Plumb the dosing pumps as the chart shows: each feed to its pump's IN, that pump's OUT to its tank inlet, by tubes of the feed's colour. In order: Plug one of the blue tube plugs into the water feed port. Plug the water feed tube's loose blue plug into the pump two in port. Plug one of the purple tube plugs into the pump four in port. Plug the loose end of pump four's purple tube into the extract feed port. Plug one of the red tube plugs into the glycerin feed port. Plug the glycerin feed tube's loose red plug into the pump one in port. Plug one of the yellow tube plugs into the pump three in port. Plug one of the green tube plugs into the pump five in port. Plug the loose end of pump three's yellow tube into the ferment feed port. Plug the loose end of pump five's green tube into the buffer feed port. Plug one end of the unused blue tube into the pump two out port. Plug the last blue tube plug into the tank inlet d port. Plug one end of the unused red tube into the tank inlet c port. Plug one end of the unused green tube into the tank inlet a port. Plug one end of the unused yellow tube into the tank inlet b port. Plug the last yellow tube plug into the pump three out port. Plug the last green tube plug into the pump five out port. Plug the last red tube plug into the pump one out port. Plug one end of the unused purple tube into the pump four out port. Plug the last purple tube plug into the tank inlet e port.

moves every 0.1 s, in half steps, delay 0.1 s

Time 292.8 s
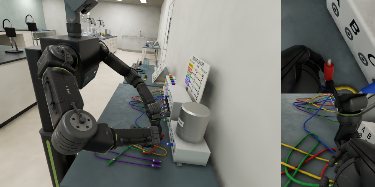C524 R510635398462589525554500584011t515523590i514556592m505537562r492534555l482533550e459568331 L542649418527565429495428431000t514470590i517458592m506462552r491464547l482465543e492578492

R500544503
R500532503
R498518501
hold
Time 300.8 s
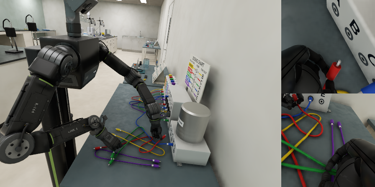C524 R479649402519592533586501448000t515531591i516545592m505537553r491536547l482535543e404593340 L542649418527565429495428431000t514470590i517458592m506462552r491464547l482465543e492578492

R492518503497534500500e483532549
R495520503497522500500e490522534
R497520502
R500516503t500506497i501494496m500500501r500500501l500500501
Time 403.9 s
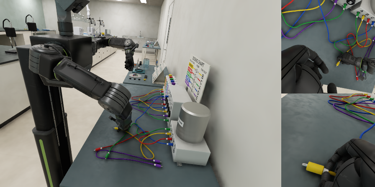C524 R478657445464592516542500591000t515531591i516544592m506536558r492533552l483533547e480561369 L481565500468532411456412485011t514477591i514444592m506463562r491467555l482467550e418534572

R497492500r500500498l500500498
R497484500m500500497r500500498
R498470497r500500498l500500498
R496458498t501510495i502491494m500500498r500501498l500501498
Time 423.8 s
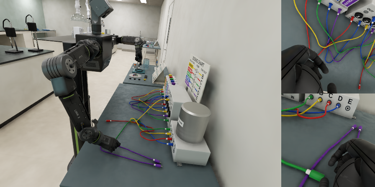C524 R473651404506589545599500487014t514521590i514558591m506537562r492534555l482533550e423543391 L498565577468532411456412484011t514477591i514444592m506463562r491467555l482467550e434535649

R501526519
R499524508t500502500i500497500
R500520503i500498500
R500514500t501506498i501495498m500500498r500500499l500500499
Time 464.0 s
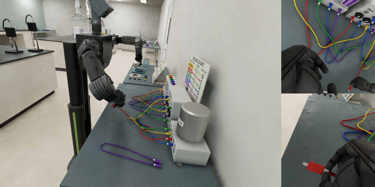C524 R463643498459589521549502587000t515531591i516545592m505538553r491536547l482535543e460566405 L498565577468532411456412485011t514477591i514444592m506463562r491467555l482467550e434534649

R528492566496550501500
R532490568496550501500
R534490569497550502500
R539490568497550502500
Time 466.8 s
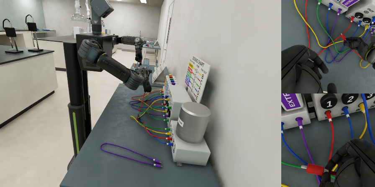C524 R525622543493574567555559441000t514531591i516545592m505538553r491536547l482535543e494571455 L498565577468532411456412485011t514477591i514444592m506463562r491467555l482467550e434534649

R530486474518540514500
R526488474518540512500
R527490473518540512500
R527494473520542510500
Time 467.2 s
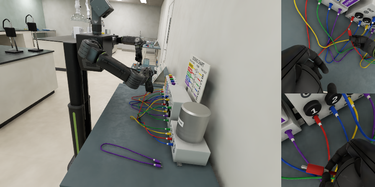C524 R530620539504566575534569437000t514531591i516545592m505538553r491536547l482535543e495568451 L498565577468532411456412485011t514477591i514444592m506463562r491467555l482467550e434534649

R529494472520542508500
R531498471519542506500t501508496i501492496
R535500470520542503500t502509495i502491495e487512482
R542502470518544502500t502510494i502490494e484522487
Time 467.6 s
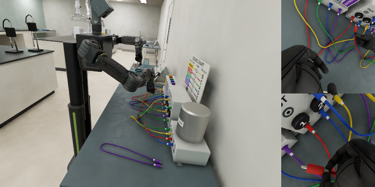C524 R536619535520558579515578439000t514531591i516545592m505538553r491536547l482535543e492571447 L498565577468532411456412485011t514477591i514444592m506463562r491467555l482467550e434534649

R545504470517544500500t502512493i502489493e471546501
R546508475514538500500t501508496i501493496e466560514
R543512477509532499500t501507496e467558523
R536512482506526498500t501508496i501492496e477542523
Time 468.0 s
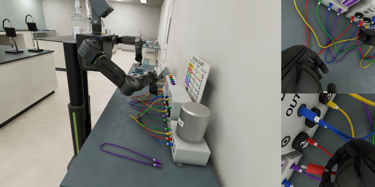C524 R545620530539550577501584445000t514531591i516545592m505538553r491536547l482535543e488577447 L498565577468532411456412485011t514477591i514444592m506463562r491467555l482467550e434534649

R530510486503518498500t502510495i502491495e487528519
R517506493500510497500t502511494i502490494e493514515
R507502495t501507496i501493496
Ri501494497
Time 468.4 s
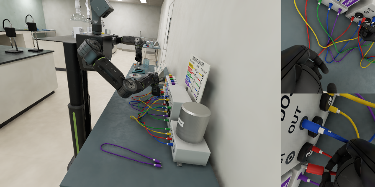C524 R550621528546549574496585447000t514531591i516545592m505538553r491536547l482535543e485583450 L498565577468532411456412485011t514477591i514444592m506463562r491467555l482467550e434535649

R498498497500502500500
hold
hold
R503502498501496502500
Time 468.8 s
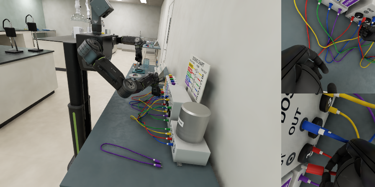C524 R550621528547549574496585447000t514531591i516545592m505538553r491536547l482535543e485583450 L498565577468532411456412485011t514477591i514444592m506463562r491467555l482467550e434534649

R509504496501492504500
R514506492502490506500
R516504491500488507500
R517502493
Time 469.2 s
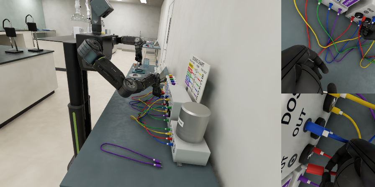C524 R552622527543550576495585447000t514531591i516545592m505538553r491536547l482535543e485583450 L498565577468532411456412485011t514477591i514444592m506463562r491467555l482467550e434534649

R518500494t501508496i501493496
R519498496t502509495i502492495
R520496498t502511494i502490494
R520492500
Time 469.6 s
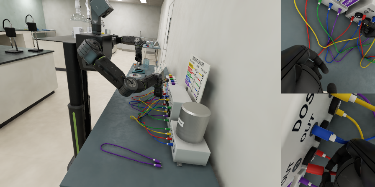C524 R555623527540550577495585447000t514531591i516545592m505538553r491536547l482535543e487582452 L498565577468532411456412485011t514477591i514444592m506463562r491467555l482467550e434534649

R518486504t502513493i502488493
R515480507i502488492
R515478507
R513482505
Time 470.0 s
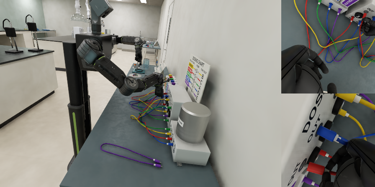C524 R556622527541550576494585448000t514531591i516545592m505538553r491536547l482535543e487581453 L497565577468532411456412485011t514477591i514444592m506463562r491467555l482467550e434534649

R514486502
hold
R509498499500496500500
hold
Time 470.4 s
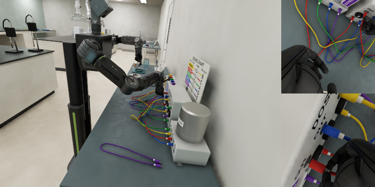C524 R557620528540550577495585447000t514532591i516545592m505538553r491536547l482535543e488580454 L497565577468532411456412485011t514477591i514444592m506463562r491467555l482467550e434534649

hold
R512500496
R517500496
R521500492
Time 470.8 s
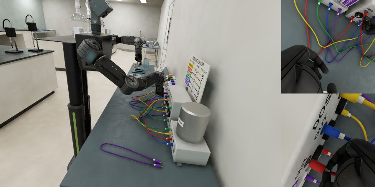C524 R557620528540550577495585447000t514532591i516545592m505538553r491536547l482535543e489580454 L497565577468532411456412485011t514477591i514444592m506463562r491467555l482467550e434534649

R526500491
R529500492
R527502493
R524500493
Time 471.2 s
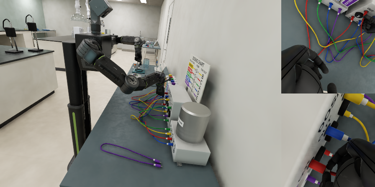C524 R558620528539550577495585447000t514532591i516545592m505538553r491536547l482535543e489579455 L497565578468532411455412485011t514477591i514444592m506463562r491467555l482467550e434534649

hold
hold
hold
R514500495
R505500497
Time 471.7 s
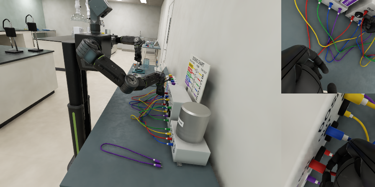C524 R558620528539550577496585447000t514532591i516545592m505538553r491536547l482535543e489579455 L496565578468532411455412485011t514477591i514444592m506463562r491467555l482467550e434534649

R499500498
R497500500
R496500498t501508495i501493495m500500502r500500501l500500501
Rt501499498i500503499m500500504r500499503l500499503
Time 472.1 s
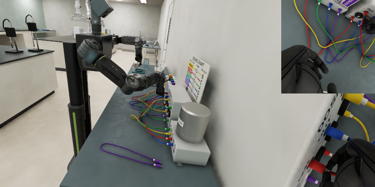C524 R558620528540550577496585447000t514532591i516545592m505538553r491536547l482535543e489580455 L498565577468532411456412485011t514477591i514444592m506463562r491467555l482467550e434534649

Rt500492500i499510500m500498507r500498507l501497505
Rt500491500i498511500m500499507r500499505l501498505
Rt500492501i498510501r500499504
R496498498t500497500i499507500m500501503r500500504l500500502
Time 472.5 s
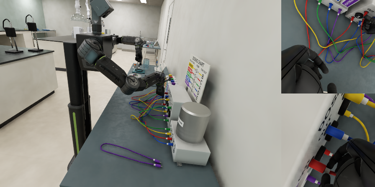C524 R558620528539550577496585447006t514526590i515553591m505536559r491534552l482533548e489580454 L498565577468532411456412485011t514477591i514444592m506463562r491467555l482467550e434534649

Rr500500504
Ri500502500m500500501r500500505l500500501
hold
R492496496500500500500i500499500
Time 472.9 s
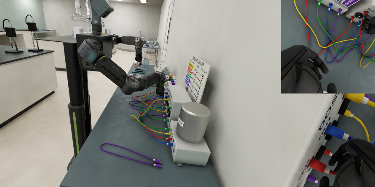C524 R558620529539550577496585447012t514523590i514559591m505537562r492534556l482533550e489580455 L498565577468532411456412485011t514477591i514444592m506463562r491467555l482467550e434534649

R474488494496494501500i500498500e501494484
R449476490490486500500i500498500e500490468
R421464475483476497500i500498500e499478444
R402458459477468495500e504454419
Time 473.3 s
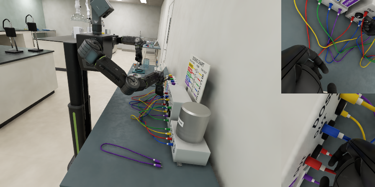C524 R555619528537552577497583445011t514523590i514558591m505537563r491533558l482533550e489579452 L498565577468532411456412485011t514477591i514444592m506463562r491467555l482467550e434534649

R395462439474466494500r500500499e505430403
R397470424471466494500r500500498e503410397
R401478409471468494500e496400397
R408484399473468493500r500500498e486394402
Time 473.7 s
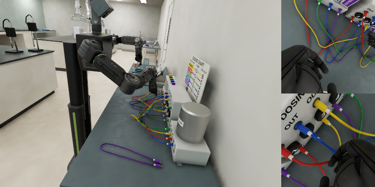C524 R538613519525562574512574434011t514523590i514556591m505537562r491534558l482533550e489569437 L498565577468531411456412485011t514477591i514444592m506463562r491467555l482467550e434534649

R415490391473472493500e472408405
R420492385474474491500e453432410
R426496383476478490500e436458413
R434500380476480490500e423468412
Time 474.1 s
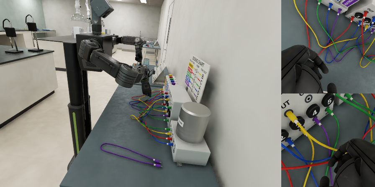C524 R523611501517572567528562426011t514523590i514556591m505537562r492534556l482533550e484554420 L498565577468531411456412485011t514477591i514444592m506463562r491467555l482467550e434535649

R442504377477484489500e410476415
R447506373477488489500e402476420
R453510372479492488500e393476426
R459512370479496488500
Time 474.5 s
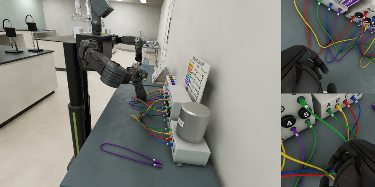C524 R513612480516579559539550422011t514523590i514556591m505537562r492533556l482533550e470549405 L498565577468532411456412485011t514477591i514444592m506463562r491467555l482467550e434534649

R467516371481500487500
R472518370479504488500
R479522370480510490500
R485524368480514490500
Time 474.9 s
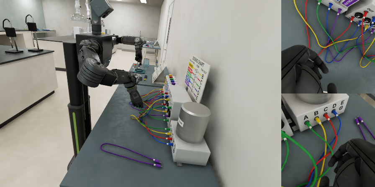C524 R507614458522584549543537418011t514523590i514556591m505537562r492533556l482533550e450546395 L498565577468532411456412485011t514477591i514444592m506463562r491467555l482467550e434535649

R492528368480522490500
R499530371480526490500
R505532376481534491500
R510534383483538493500
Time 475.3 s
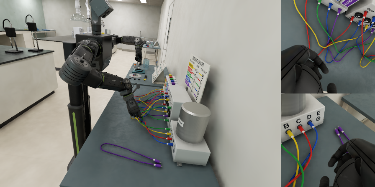C524 R506619435532587537536525410011t514523590i514556591m505537562r492533556l482533550e436544391 L498565577468532411456412485011t514477591i514444592m506463562r491467555l482467550e434535649

R515534394481544494500
R519534406482544496500
R522534418483546497500
R524536427485546496500
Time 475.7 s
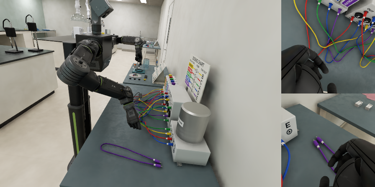C524 R509625415542589519514514402011t514523590i514556591m505537562r492533556l482533550e436545391 L498565577468532411456412484011t514477591i514444592m506463562r491467555l482467550e434535649

R527538431486548498500e560526516
R531542436487548499500e569528522
R534548441488548501500
R536554447488546501500
